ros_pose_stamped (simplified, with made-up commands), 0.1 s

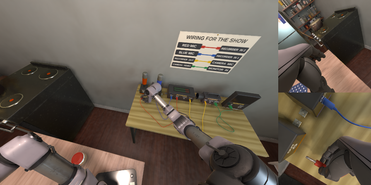R 587 -482 56, 76 38 -53, -45 -28 -85, 9, tips 15 34 124, 21 58 125, 5 58 125, -12 43 55, -28 40 51. L 586 204 310, 9 -4 -100, -93 -36 -7, 96, tips 15 12 123, 26 -105 124, 5 -106 125, -16 -106 122, -40 -102 103. Base. Head -46 49. Camera 215 -56 780, 46 -47 -75, -72 -70 0
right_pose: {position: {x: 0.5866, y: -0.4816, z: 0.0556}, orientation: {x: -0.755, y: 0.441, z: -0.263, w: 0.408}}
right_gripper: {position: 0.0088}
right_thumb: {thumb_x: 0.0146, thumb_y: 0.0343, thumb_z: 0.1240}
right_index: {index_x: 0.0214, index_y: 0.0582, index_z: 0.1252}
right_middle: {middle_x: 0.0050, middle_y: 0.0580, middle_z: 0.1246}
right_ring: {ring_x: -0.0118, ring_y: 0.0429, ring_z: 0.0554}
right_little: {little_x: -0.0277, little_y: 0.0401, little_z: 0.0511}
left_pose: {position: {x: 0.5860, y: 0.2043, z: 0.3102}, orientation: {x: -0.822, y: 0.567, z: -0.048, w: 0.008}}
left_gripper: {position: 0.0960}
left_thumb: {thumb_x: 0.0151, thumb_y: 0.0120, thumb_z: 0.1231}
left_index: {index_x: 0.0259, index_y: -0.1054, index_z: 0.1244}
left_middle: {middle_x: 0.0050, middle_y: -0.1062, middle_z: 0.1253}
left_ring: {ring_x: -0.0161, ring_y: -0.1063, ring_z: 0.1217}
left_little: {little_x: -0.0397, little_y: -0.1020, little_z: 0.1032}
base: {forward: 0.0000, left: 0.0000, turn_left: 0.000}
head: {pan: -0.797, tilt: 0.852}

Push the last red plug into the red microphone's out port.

right_pose: {position: {x: 0.5893, y: -0.4858, z: 0.0536}, orientation: {x: -0.754, y: 0.443, z: -0.260, w: 0.409}}
right_gripper: {position: 0.0000}
right_thumb: {thumb_x: 0.0178, thumb_y: 0.0535, thumb_z: 0.1169}
right_index: {index_x: 0.0204, index_y: 0.0477, index_z: 0.1212}
right_middle: {middle_x: 0.0050, middle_y: 0.0490, middle_z: 0.1205}
right_ring: {ring_x: -0.0117, ring_y: 0.0429, ring_z: 0.0553}
right_little: {little_x: -0.0274, little_y: 0.0397, little_z: 0.0513}
left_thumb: {thumb_x: 0.0150, thumb_y: 0.0119, thumb_z: 0.1231}
base: {forward: -0.0001, left: -0.0001, turn_left: 0.000}
